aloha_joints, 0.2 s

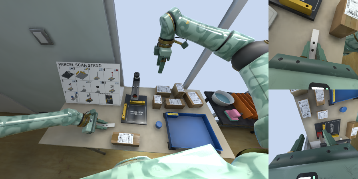R joints 96 42 -81 87 -133 125 107, 526 -243 287, -1 0 -100, -97 26 1, 64. L joints 78 48 -119 104 118 -29 120, 361 127 16, -8 -64 -77, -99 13 -1, 21. Torso joints 360. Base. Head -12 49. Camera 134 -16 592, 64 -13 -76, -20 -98 0
[1.360, 0.844, -2.075, 1.822, 2.052, -0.503, 2.087, 0.20, 1.682, 0.726, -1.406, 1.527, -2.323, 2.175, 1.873, 0.59, 0.360, 0.000, 0.000, 0.000, -0.203, 0.864]

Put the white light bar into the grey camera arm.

[1.376, 0.851, -2.081, 1.837, 2.046, -0.506, 2.103, 0.00, 1.683, 0.724, -1.406, 1.525, -2.322, 2.176, 1.873, 0.59, 0.360, 0.000, 0.000, 0.000, -0.203, 0.864]
